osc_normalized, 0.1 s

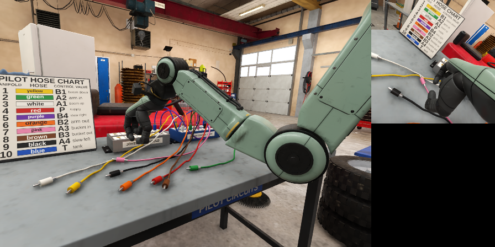R 662 148 926, 4 7 -100, 100 2 4, 11, tips 23 35 129, 23 78 131, 8 52 90, -13 48 79. Camera 133 435 1100, 71 -68 -18, -69 -73 4

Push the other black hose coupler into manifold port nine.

[-0.059, 0.071, -0.042, 0.144, 0.024, -0.006, 0.81, 0.000, 0.000, 0.000, 0.000, 0.000, 0.000, 0.000, 0.000, 0.000, 0.000, 0.000, 0.000]
